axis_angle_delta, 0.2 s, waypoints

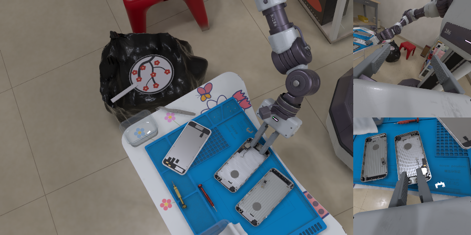R 505 -425 13, 70 -33 -64, -39 -92 5, 22. L 355 62 274, -42 -90 -7, -90 41 10, 104. Camera 978 -272 1265, -36 -28 -89, -36 92 -15

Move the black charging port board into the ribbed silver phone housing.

right position: 0.0 0.0 0.4; rotation: -0.68 -0.68 -0.29 0.2
left position: 0.0 0.0 0.0; rotation: -0.45 -0.89 0.04 0.1
